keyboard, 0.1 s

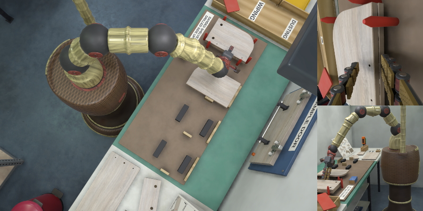R 386 1340 552, 37 71 60, -38 71 -60, 42. Base. Camera 1417, 0 98 18, 100 0 0

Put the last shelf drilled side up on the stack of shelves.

> a5 r12 s8
